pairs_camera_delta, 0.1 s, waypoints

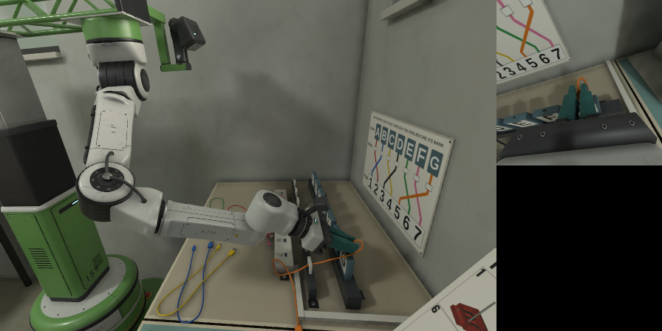R 245 190 552, 92 39 11, -11 49 -86, 10. Base. Camera 514, -6 -93 -36

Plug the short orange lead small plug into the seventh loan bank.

position x=-3 y=+4 z=+3 rotation rx=-6.8 ry=+3.1 rz=-8.3 grip=-10 | base forward=+0 left=+0 turn_left=+0.0
